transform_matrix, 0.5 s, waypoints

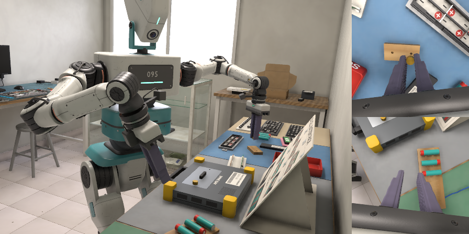R 541 -216 150, 5 42 -91, 99 -12 0, 28. L 244 533 70, 0 0 -100, -95 30 0, 16. Base. Camera 1172 -663 492, -77 59 -23, 60 80 5
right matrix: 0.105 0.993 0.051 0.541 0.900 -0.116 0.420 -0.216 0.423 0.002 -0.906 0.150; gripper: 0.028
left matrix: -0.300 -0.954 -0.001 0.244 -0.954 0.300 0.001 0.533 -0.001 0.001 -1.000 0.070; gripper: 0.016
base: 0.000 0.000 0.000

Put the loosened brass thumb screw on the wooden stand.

right matrix: 0.105 0.993 0.051 0.541 0.900 -0.116 0.420 -0.215 0.423 0.002 -0.906 0.150
left matrix: -0.300 -0.954 -0.001 0.243 -0.954 0.300 0.001 0.534 -0.001 0.001 -1.000 0.032; gripper: 0.012
